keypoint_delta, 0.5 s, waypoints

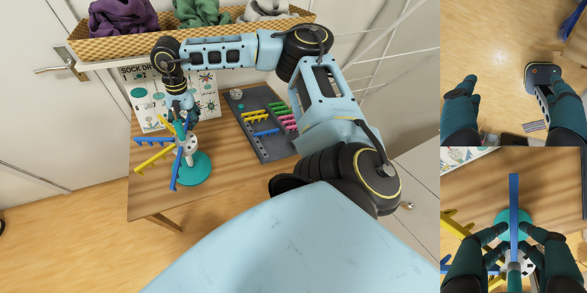R -119 377 375, 2 100 -1, 100 -2 -4, 16, tips 18 -16 130, 19 16 131, -19 16 131, -19 -15 131. L -483 336 -68, 0 100 0, 79 0 62, 112, tips 19 66 131, 19 -66 131, -19 -66 131, -19 66 131. Base. Head -38 54. Camera 572, 0 81 59, 100 0 0

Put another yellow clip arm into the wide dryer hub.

R510470511488500498512500498t500493501i500505500m500505500r500492500 L500500500 B500500500 E502500
